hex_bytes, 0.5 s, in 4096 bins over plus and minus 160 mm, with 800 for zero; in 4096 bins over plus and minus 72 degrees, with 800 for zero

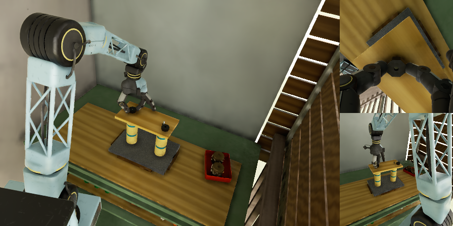R -86 799 981, -1 100 0, 90 1 44, 28, tips 0 -27 175, 30 95 176, 0 24 177, -30 99 175. Camera 1062, 8 64 77, 99 -12 0

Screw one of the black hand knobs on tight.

7FE7FD8047F4802D14E95800800800800800800800800800800800800
